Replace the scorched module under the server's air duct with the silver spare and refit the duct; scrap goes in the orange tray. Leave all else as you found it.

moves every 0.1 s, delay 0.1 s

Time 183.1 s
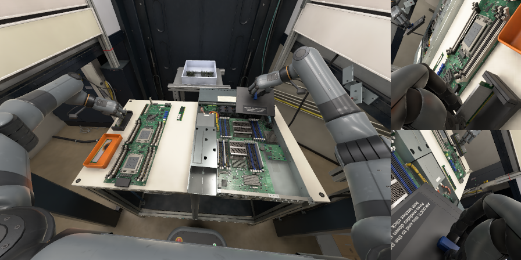C548 R577594393499590543400495507009t517534623i525559625m506559624r486543556e602567288 L397621386513592537401510509000t516460623i524446625m506446624r487460560e393554294

L500471499
L508468496
L523470491r500499498
L537478487
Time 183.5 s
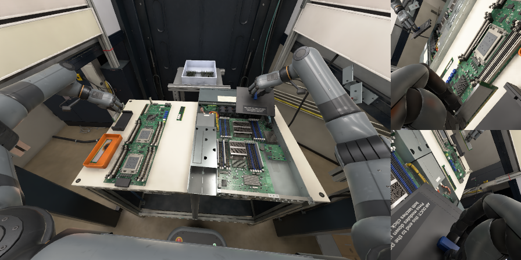C548 R577594393499590543400495507009t517534623i525559625m506559624r486543556e602567288 L401608384512592537401510509000t516460623i524446625m506446624r487459558e388547288

L546489483
L550497482500501499500e491485482
L551500482
L551500482
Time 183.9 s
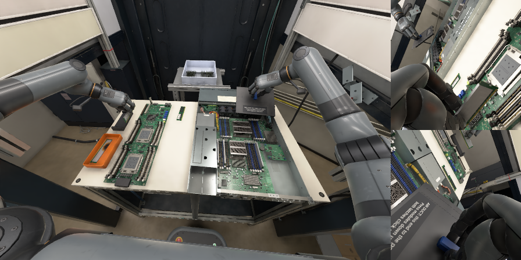C548 R577593393499590543400495507009t517534623i525559625m506559624r486543556e601567288 L422605377513592537401510509000t516460623i524446625m506446624r487458556e383540280

L551500481500501500500
L551500481
L551500482
L550499482
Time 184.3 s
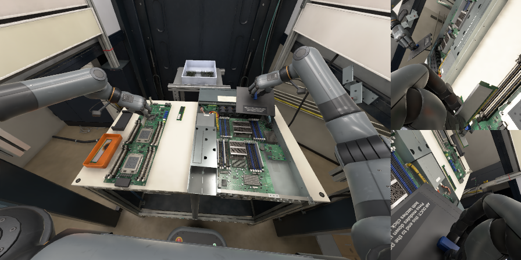C548 R577593393499590543400495507009t517534623i525559625m506559624r486543556e601567288 L445605369513592537401510510000t516460623i524446625m506446624r487458556e382538278

L550499482e504494506
L551500482500501500500
L551500482
Rt502514495m500493496 L551500482
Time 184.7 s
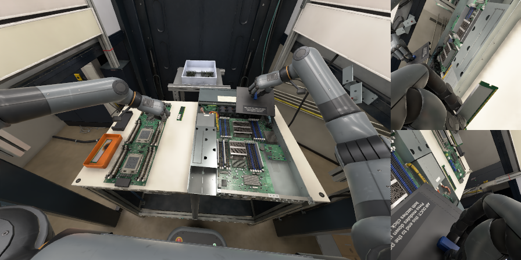C548 R577593393499590543400495507009t517534623i525559625m506559624r486543556e601567288 L468605360513592537401509511000t516460623i524446625m506446624r487458556e385537282

L550499482
L550499481e513499519
L551499481501501499500e517498522
L551499482
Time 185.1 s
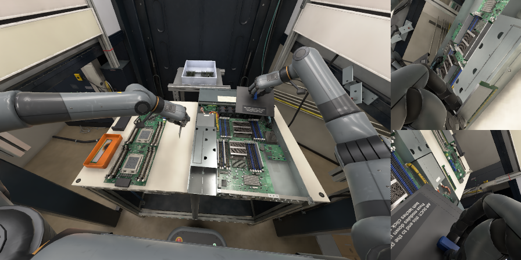C548 R577594393499590543400495507009t517533623i525559625m506559623r486543556e602567288 L490605352513592537401509512000t516460623i524446625m506446624r487458556e390537290

L551500482
L550500482500500500500
L550500482t505476490r500499500
L550500483
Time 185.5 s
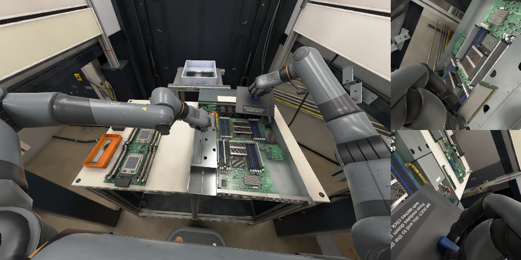C548 R577593393499590543400495507009t517533623i525559625m506559623r486543556e602567288 L513605344513592537401509512000t517460623i524446625m506446624r487458556e401542301

L550499483
L551499483500501499500
L551499482
L550499482
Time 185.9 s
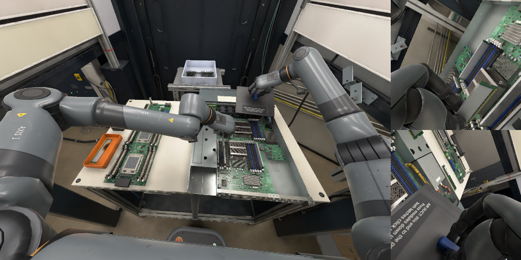C548 R577594393499590543400495507009t517533623i525559625m506559623r486543556e601567288 L536605336514592537401510513000t517460623i524446625m506446624r486457556e417550311

L550500482e544512515
L549501483
L546503484
L537510487501501500500
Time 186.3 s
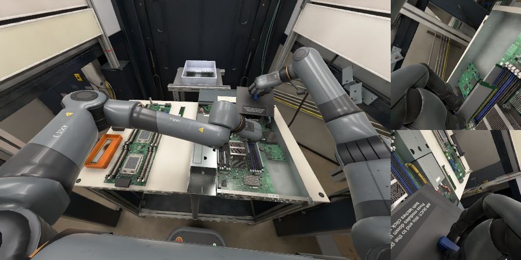C548 R577594393499590543400495507009t517533623i525559625m506559623r486543556e601567288 L557606328514592537401510513000t517460623i524446625m506446624r486457556e437556317

L525518492
L513522496
L504521499
L500516500
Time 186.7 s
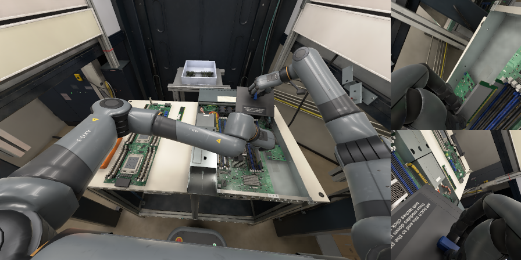C548 R577594393499590543400495507009t517533623i525559625m506559623r486543556e601567288 L565614326514592537401509514000t517460623i524446625m506446624r486457556e445562316

hold
Rt501514496m500494498
hold
hold
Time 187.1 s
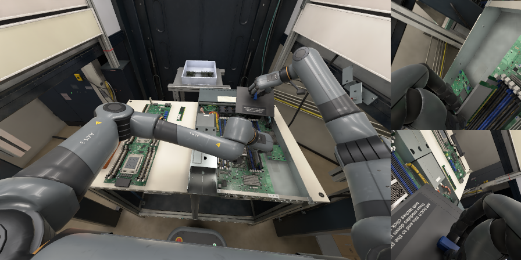C548 R577594393499590543400495507009t517533623i525559625m506559624r486543556e601567288 L565616326514592538401509514000t517460623i524446625m506446624r486457556e445564316

hold
hold
hold
L499500500
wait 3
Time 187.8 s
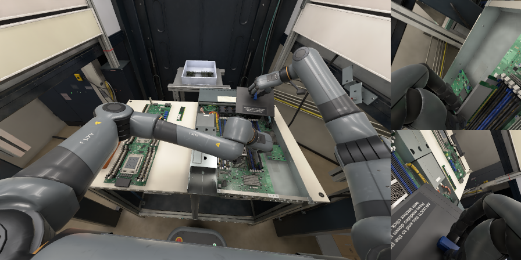C548 R577594393499590543400495507009t517533623i525559625m506559624r486543556e601567288 L564616326514592538401510514000t517460623i524446625m506446624r486457556e445564316

hold
L500502499
L499504499499500500500
L499505500
L499505500
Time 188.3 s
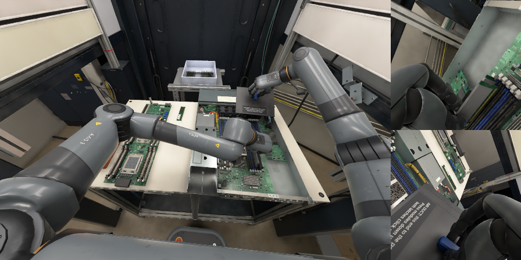C548 R577594393499590543400495507009t517533623i525559625m506559624r486543556e601567288 L564618326514592537401510514000t517460623i524446625m506446624r486457556e444565316

L499505499
L499504499
L500504500
L500505500
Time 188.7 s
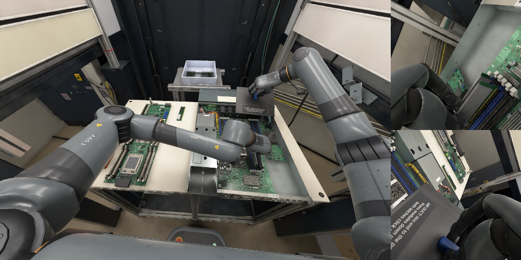C548 R577594393499590543400495507009t517534623i525559625m506559624r486543556e601567288 L564620326514592537401510514000t517460623i524446625m506446624r486457556e444566316

L499505500
L499505500
L500504500
L500504499
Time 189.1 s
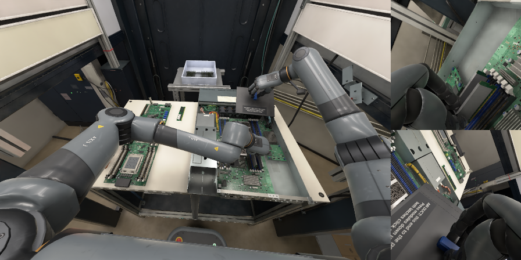C548 R577594393499590543400495507009t517533623i525559625m506559624r486543556e601567288 L564622326514592537401510514000t517460623i524446625m506446624r486457556e444567315

L500505500
L499504500
L499502498
hold
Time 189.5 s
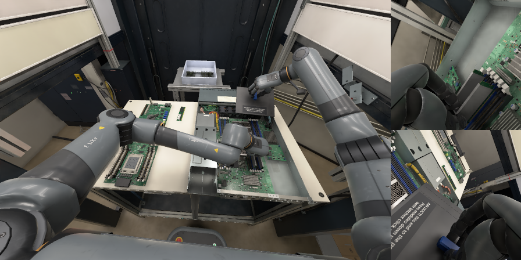C548 R577594393499590543400495507009t517533623i525559625m506559624r486543556e601567288 L564623326514592537401510514000t517460623i524446625m506446624r486457556e444568315

L500502497499500500500
L499502497
Rt500514495 L499502496
L499502497
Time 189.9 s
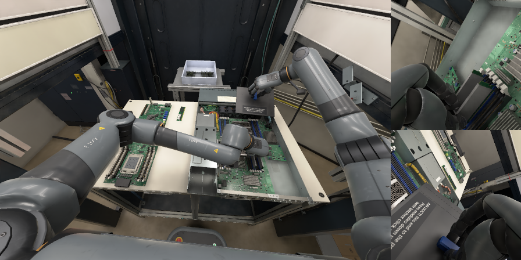C548 R577594393499590543400495507009t517534623i525559625m506559624r486543556e601567288 L564624325515592537401510514000t517460623i524446625m506446624r486457556e444569315

L500502499
L500501500
L500501502
hold
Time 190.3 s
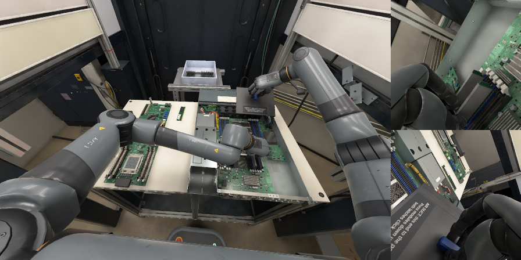C548 R577594393499590543400495507009t516534623i525559625m506559624r486543556e602567288 L564624326515592536401510514000t517460623i524446625m506446624r486457556e445569315

L499502503
L499502502
L499501501
L500501500t505476489i499515493
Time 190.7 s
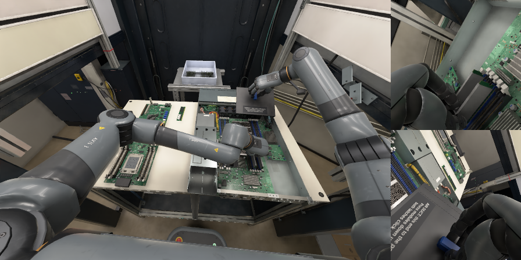C548 R577594393499590543400495507009t516534623i525559625m506559624r486543556e602567288 L564624326515592536402510514000t517460623i524446625m506446624r486457556e445569315

hold
hold
L499500500t504482492i499512495m500507496
L499499500t501494498i500504499m500503499
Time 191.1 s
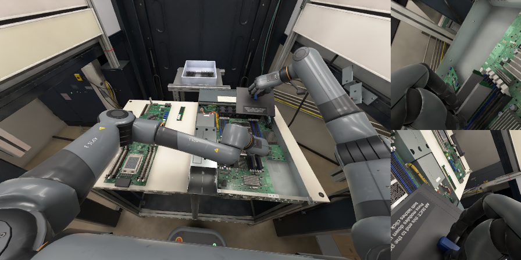C548 R577594393499590543400495507009t516534623i525559625m506559624r486543556e601567288 L564624326514592536401510514000t517460623i524446625m506446624r486457556e444569315

Lt500501500i500499500m500499500
Lt500501500i500499500
Lt500501500i500498500m500498500
L500498500t500502500i500498500m500498500
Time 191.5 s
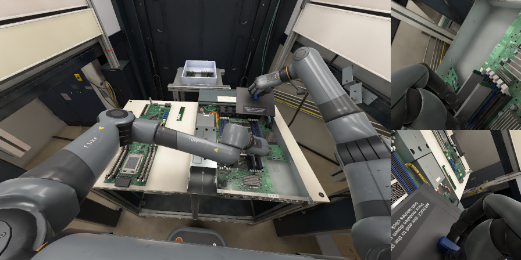C548 R577594393499590543400495507009t516534623i525559625m506559624r486543556e601567288 L564623326514592536401510514002t517463623i524444625m506444624r486457556e444568315

L500491500t500505500i501495500m500495500r500501502e501490503
L500483500t500502500i500497500m500497500r500501504
L501479503499500499500t500507500i501493499m500493500r500501505
L501479508497501498500t500511500i501489499m500489500r500501505
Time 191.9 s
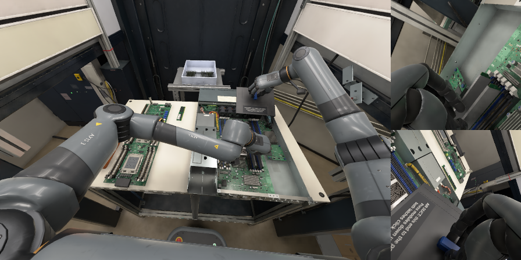C548 R577594393499590543400495507009t516534623i525559625m506559624r486543556e601567288 L564617326515592536402511514011t517466623i525439625m506439624r487458560e444563316

Rt502513496m500493497 L501486521492502496500t500516500i501485500m500484500r500501505
L501493533488502494500t500518500i502483500m500482500r500501505
L502496539487502492500t500518500i502484500m500483500
L502495538488502492500t500512500i501489500m500490500
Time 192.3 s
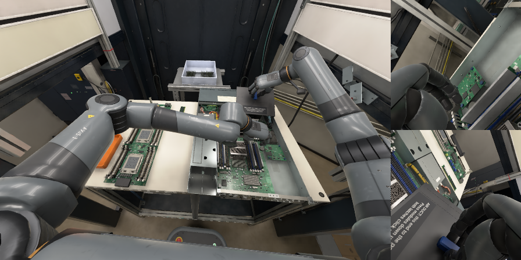C548 R577594393499590543400495507009t517533623i525559625m506559624r486543556e602567288 L565613338523595521403521514051t517486624i527420625m506419624r487460566e444556317

L502495529491501494500m500495500
L501496518493501496500
L500499508496501498500
hold
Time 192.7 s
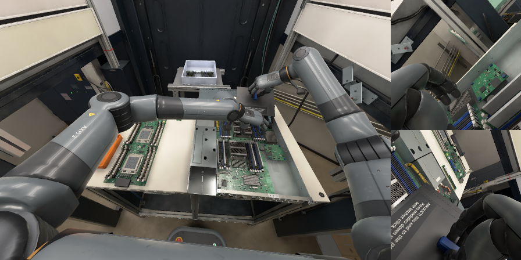C548 R577594393499590543400495507009t517533623i525559625m506559624r486543556e601567288 L566612347530595510405529513062t517493624i527414625m506414624r487460566e446557317

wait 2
Li500499500
Lt516491501i501490499m500496501r500500502
Lt542471495i503472494m500481501r500501516
Lt554447479i505456482m500458495r499474547
